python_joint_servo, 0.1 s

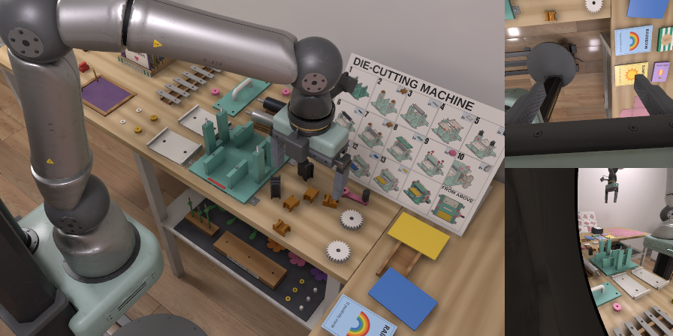R joints 51 5 -3 102 0 73 -54, 289 -345 363, 0 0 -100, 0 -100 0, 110. Torso joints 531. Camera -168 -634 981, 50 45 -74, 63 -78 -5
arm.servo_j([0.893, 0.087, -0.055, 1.784, 0.005, 1.272, -0.949])
arm.gripper.move(0.110)
torso.move(0.531)

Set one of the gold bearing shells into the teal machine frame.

arm.servo_j([0.887, 0.086, -0.048, 1.801, 0.004, 1.255, -0.980])
